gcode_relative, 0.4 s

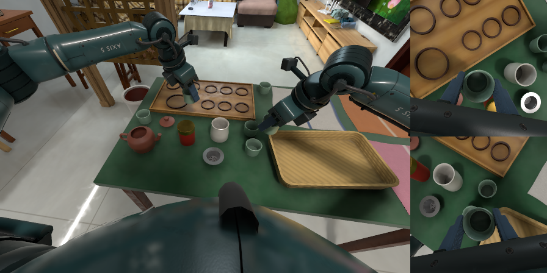R 460 -122 128, 30 29 -91, 71 -71 0, 50. L 559 123 129, 23 -24 -94, -71 -71 1, 49. Base. Head 8 50. Camera 106 11 460, 64 9 -76, 14 -99 0

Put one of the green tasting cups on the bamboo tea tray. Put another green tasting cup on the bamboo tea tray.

T1 G91 G1 X33.8 Y-10.0 Z0.2 A0.0 B0.0 C0.0 S48.1
T2 G91 G1 X62.2 Y-29.8 Z-3.3 A0.2 B-0.1 C-0.1 S46.6
